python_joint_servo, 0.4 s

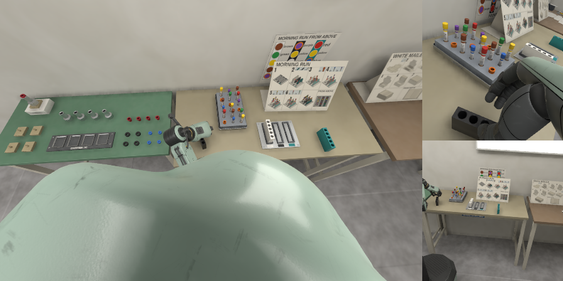R joints -55 -3 120 -40 -99 91, 430 263 110, 23 25 -94, 74 -67 0, 38, tips 20 28 148, 31 84 150, 8 85 150, -14 48 80. Torso joints 745. Base. Camera 85 27 853, 39 19 -90, 44 -90 0
arm.servo_j([-0.954, -0.059, 2.095, -0.690, -1.731, 1.586])
arm.gripper.move(0.038)
arm.move_thumb(0.020, 0.028, 0.148)
arm.move_index(0.031, 0.084, 0.150)
arm.move_middle(0.008, 0.085, 0.150)
arm.move_ring(-0.014, 0.048, 0.080)
torso.move(0.745)
base.move(0.000, 0.000, 0.000)

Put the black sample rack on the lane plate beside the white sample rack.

arm.servo_j([-0.946, -0.074, 2.057, -0.679, -1.687, 1.606])
arm.move_index(0.031, 0.085, 0.150)
arm.move_middle(0.009, 0.085, 0.149)
arm.move_ring(-0.013, 0.048, 0.080)
